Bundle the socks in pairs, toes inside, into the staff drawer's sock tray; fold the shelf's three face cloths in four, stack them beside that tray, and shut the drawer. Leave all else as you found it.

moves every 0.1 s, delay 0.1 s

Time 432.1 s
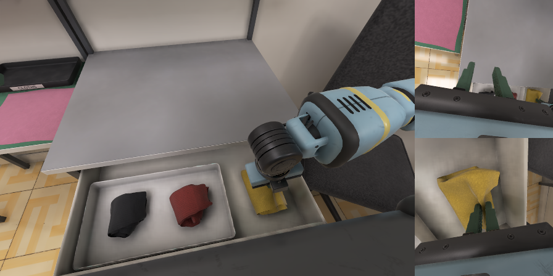C555 R547618288530595505594469517008e604546298 L404551312514587548597478512037e362528220 E490555

R506501501
hold
R500500500
hold
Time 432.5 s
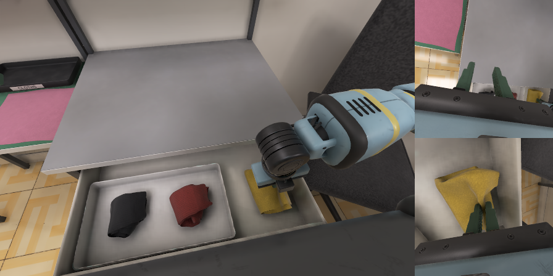C555 R550619289530595505594469517008e607547296 L404551312514587548597478512037e362528220 E490555

hold
R498502500
R496504499
R494506499500499500500
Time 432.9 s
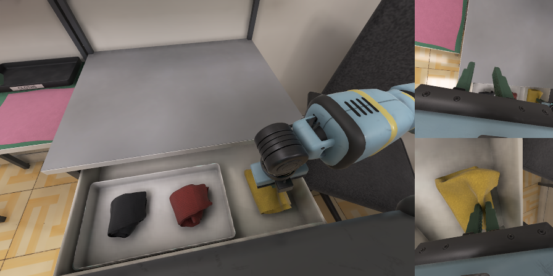C555 R549620289530595505594469517008e607547296 L404551312514587548597478512037e362528220 E490555

R492508499
R491509498
R491510498500500502500
R490510499499500507500
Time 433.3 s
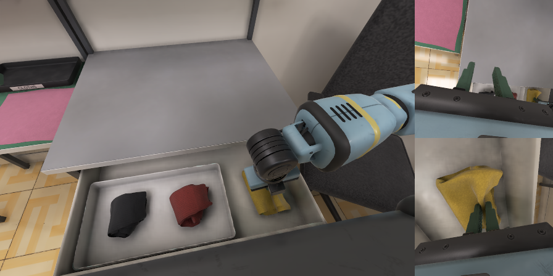C555 R546623288530595506594469518008e603549298 L404551312514587548597478512037e362528220 E490555

R491510499498500511500
R492508499498500511500
R494506499499500509500
R496503500500500505500
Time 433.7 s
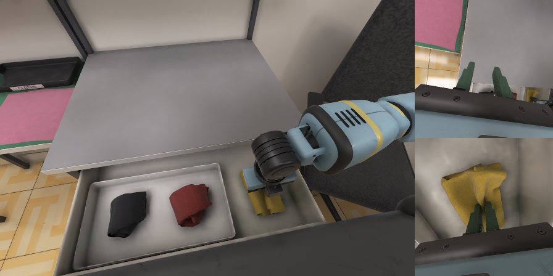C555 R542627288517599503597483518008e606552296 L404551312514587548597478512037e362528220 E490555

hold
hold
hold
R503500500499500502510
R505500500498500504522
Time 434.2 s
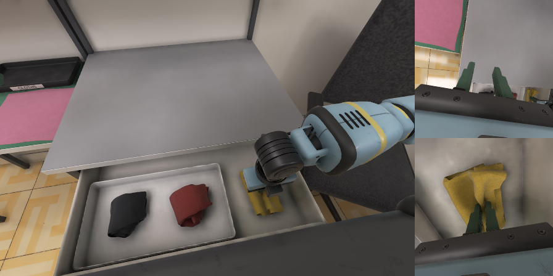C555 R541628288514599503597486518008e608553295 L404551312514587548597478512037e362528220 E490555

R505499500498500505500
R504497500499500506516
R503495500499500505500
R502493500499500504509
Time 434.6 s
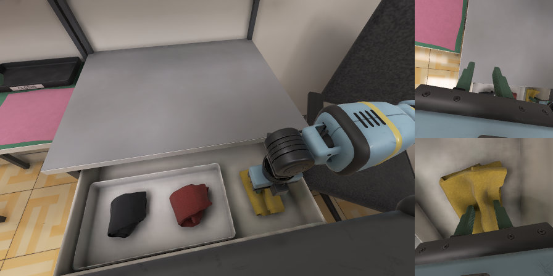C555 R543627288507600501598493518041e614552291 L404551312514587548597478512037e362528220 E490555

R500490500499500503500
R500489500500500503505e506492496
R500490500500500503500e504491497
R500492500e504493498
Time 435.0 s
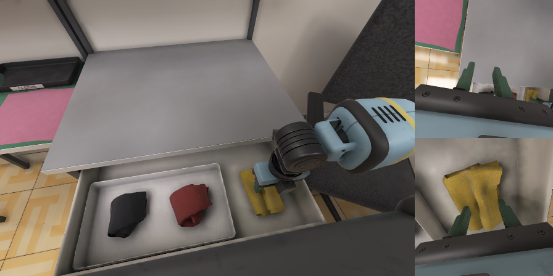C555 R544623287502600500598498518055e618550288 L404551312514587548597478512037e362528220 E490555

R500495500e502498499
hold
hold
hold
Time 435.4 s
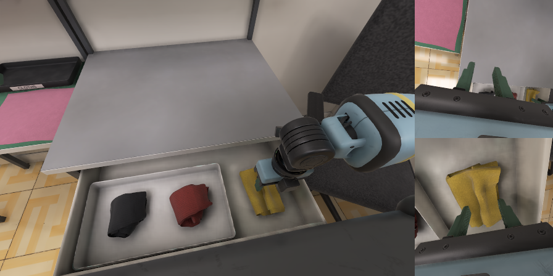C555 R544621288500600500598500518055e619548288 L404551312514587548597478512037e362528220 E490555

R499503498
R499506495
R498509491
R498510490
R499509491500501501500
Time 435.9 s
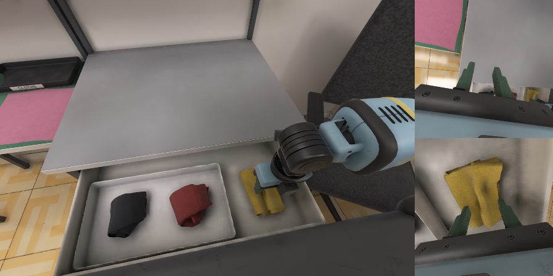C555 R543623285500600500598500518055e618550288 L404551312514587548597478512037e362528220 E490555

R499506494
R499503496500500500500
hold
R500501500
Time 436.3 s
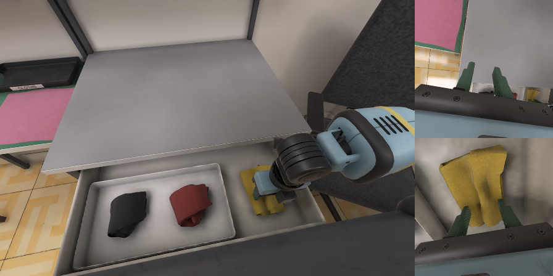C555 R543626283500600500598500518055e618552288 L404551312514587548597478512037e362528220 E490555

hold
hold
hold
R500501500
R500503500
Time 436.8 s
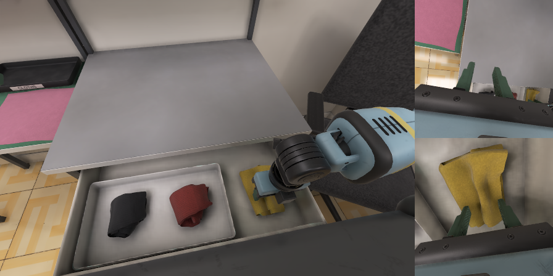C555 R543626283500600500598500518055e618552288 L404551312514587548597478512037e362528220 E490555

R500505500
R500506500500500500497
R500506500
R500506500
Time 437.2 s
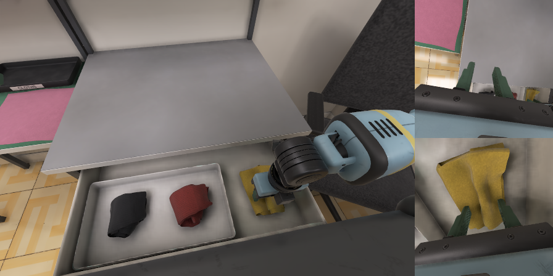C555 R543628282500600500598500518052e618553288 L404551312514587548597478512037e362528220 E490555

R500506500
R501506500
R500500500
hold
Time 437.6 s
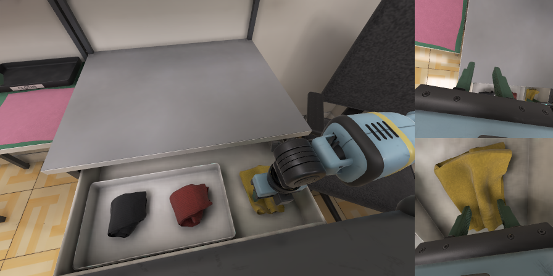C555 R543629283500600500598500518051e618554288 L404551312514587548597478512037e362528220 E490555

R500501500
hold
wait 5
R500502500
R500502500500500500508
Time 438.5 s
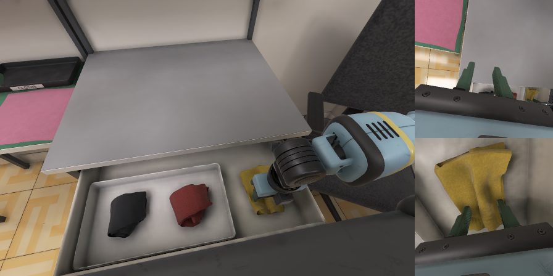C555 R543629283500600500598500518052e617554288 L404551312514587548597478512037e362528220 E490555

R500501500
R499501500500500500508
R498501500
R498501500500500500507
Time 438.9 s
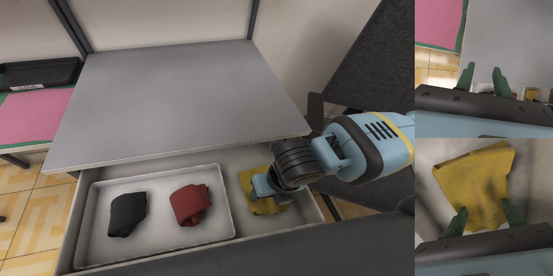C555 R542629283500600500598500518067e617554288 L404551312514587548597478512037e362528220 E490555

R498501499
R498502499500500500507
R498502499
R498501500500500500507
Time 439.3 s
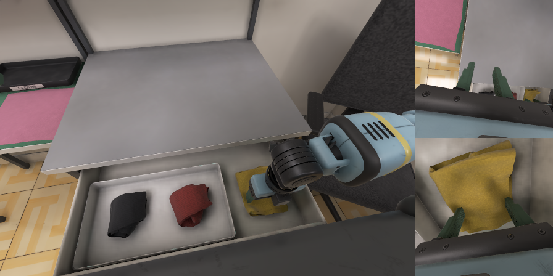C555 R541629282500600500598500518080e616554289 L404551312514587548597478512037e362528220 E490555

R498501500
R498502500500500500508
R498501499
R498501499
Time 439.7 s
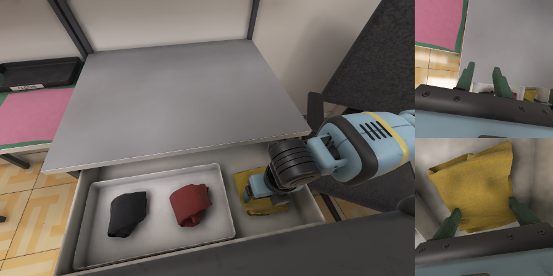C555 R541630282500600500598500518094e615555290 L404551312514587548597478512037e362528220 E490555

hold
hold
hold
R499495500
R499488500500500501500
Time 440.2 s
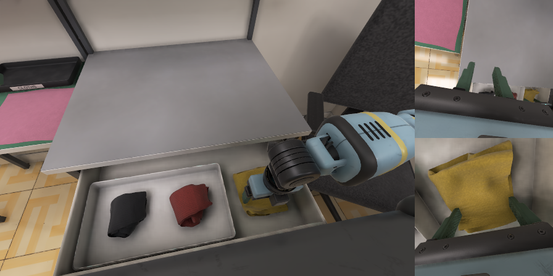C555 R540629282500600500598500518094e615555290 L404551312514587548597478512037e362528220 E490555

R500480501
R500475502500500501490
R499471502500500500491
R499468503500500500493
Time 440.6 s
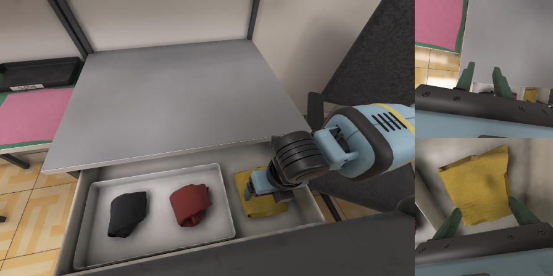C555 R540622283499600500598501518085e616551290 L404551312514587548597478512037e362528220 E490555

R499467506e503480500
R500467507499500500492e502478500
R499468508
R499468510500500500493
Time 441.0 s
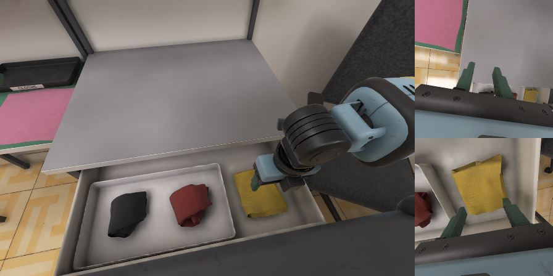C555 R540608285499600500598501518070e617543290 L404551312514587548597478512037e362528220 E490555

R499470510
R499474510500500500497
R499480509
R500485507
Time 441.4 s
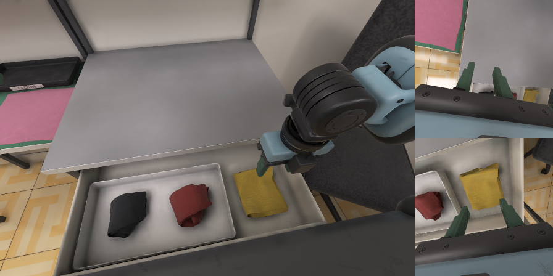C555 R540595289499600500598501518060e618537289 L404550311514587548597478512037e362528220 E490555

R500492504
hold
hold
hold
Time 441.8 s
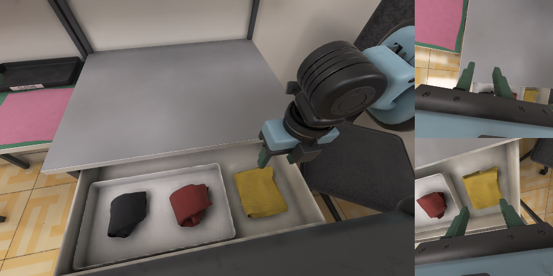C555 R539591291499600500598501518060e617535289 L404551311514587548597478512037e362528220 E490555

R501497500 L503491503501500501500
R502494501502500501500 L506481507502499502500
R503490502503500502500 L509472512503499504500
R504487503504500503500 L511466515504499505500
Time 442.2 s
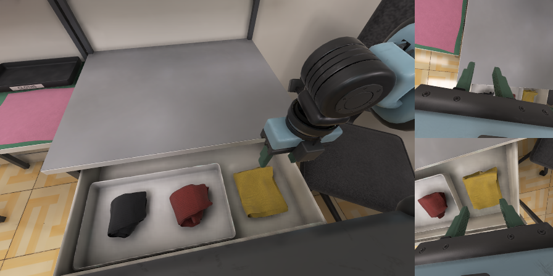C555 R540589291498600502598501518060e618534289 L405545313512586550597479512037e363526222 E490555

R504485504504500503500 L514460518505498505500
R505484504504500503500e511491490 L517459519505498506503
R505484504505500504500 L518459520505498506500e519484532
R505484505505500504500 L519461521505498506500e521487533
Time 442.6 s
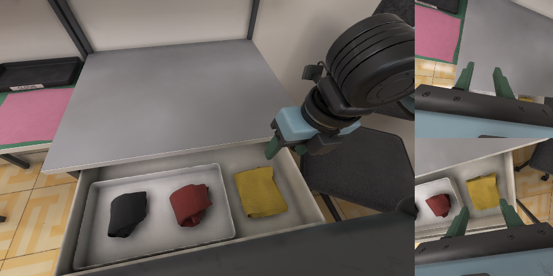C555 R542583293494599508598505518060e622532285 L412528321504583556598487513040e368518232 E490555

R506484506505500503500 L519466521505498506500
R506484506505500503500 L520466521506498506500
R506484505505500504500 L521470520506498506500
R506484505505499504497 L522473521505498506500
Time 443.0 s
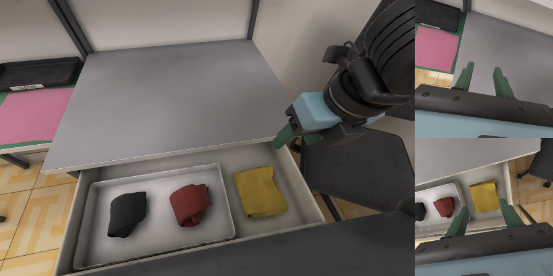C555 R544576295488598516598509518060e627530280 L420513330495578562599494516040e378511245 E490555

R506484507505497505500 L523477522505498505500
R505484507506495506494 L524480522505499504500
R504484508507492508500 L525482521505499503500e526491520
R504484509507489509495 L526483521505500502500e527494521
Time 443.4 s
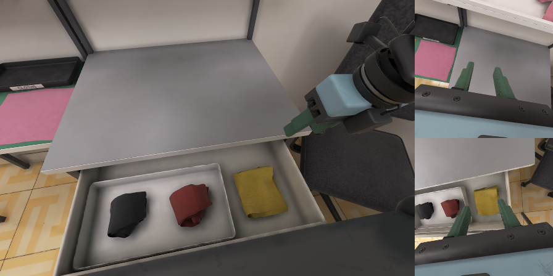C555 R546569298479595523596515525054e632530273 L430503339488573567598500518040e389504254 E490555

R504484511507488510500 L528484522504500501500
R504485512507488510496 L529485523504500500500
R504484513507488510500 L531486523505500500500
R504484513507488510495 L531487523505500501500
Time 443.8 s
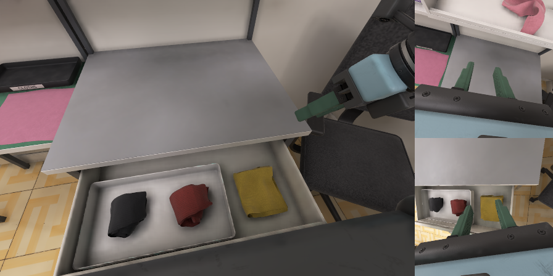C555 R548562303461588527587525543044e639533264 L442497349487569571598500518040e402500262 E490555

R504484514507488510500 L532488523504500501500
R504485515507489510496 L532490523504500501500
R504485515506490509500 L531493522504500501500e535494507
R504487513506490508500 L528495520504500501500
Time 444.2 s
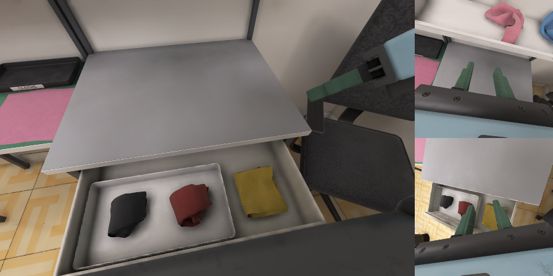C555 R550555309444578527573532560035e643536256 L456492359486565575598500518040e418497268 E490555

R503489510505492507500 L522496515504500500500
R502492508504494505500 L517498511
R501496505502497503500 L508500506
L503500503
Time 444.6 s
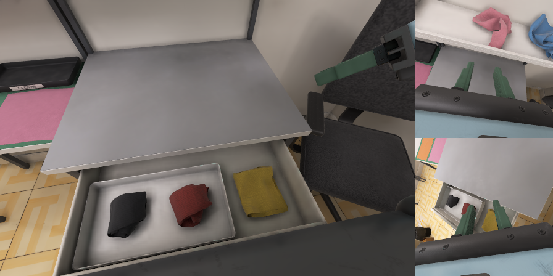C555 R551551313434571525563534570035e644536254 L465491365486562577598500518040e430496271 E490555

hold
hold
E501497
E509481
E523455
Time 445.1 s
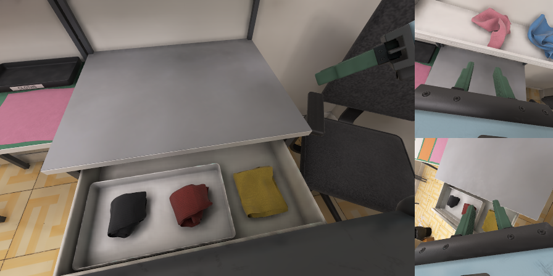C555 R551551313434571525563534570035e644537253 L465491365486562577598500518040e431496271 E490555

E535433
E538428
E528446
hold
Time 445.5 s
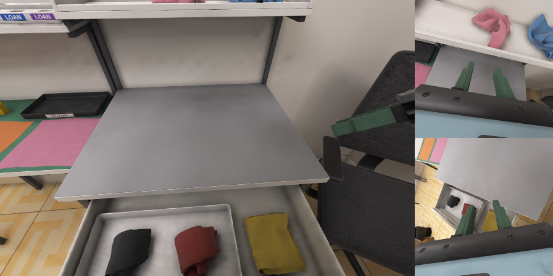C542 R560556305437571533571534562035e646542234 L481496366495562578600500506040e436501277 E497542

hold
hold
hold
hold
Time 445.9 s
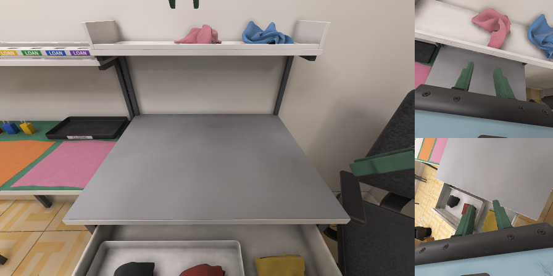C536 R565558301439571536574534558035e646544226 L489498366499562579600500501040e439504279 E500536

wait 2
B508500500
B522500500
B535500500
B540500500
